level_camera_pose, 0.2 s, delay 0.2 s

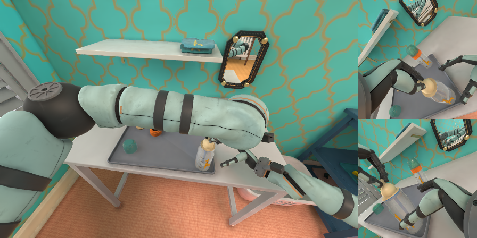R 161 388 261, -96 26 9, 10 0 100, 81, tips 13 -10 103, 18 89 104, 3 90 105. L 108 309 262, 1 100 6, 9 6 -99, 4, tips 13 -30 104, 18 -47 106, 3 -46 105. Camera 486, 1 66 75, 100 -2 0
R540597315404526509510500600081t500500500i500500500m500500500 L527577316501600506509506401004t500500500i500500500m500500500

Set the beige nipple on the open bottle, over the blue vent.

L527578316501600506509506401011t500503500i500497500m500496500
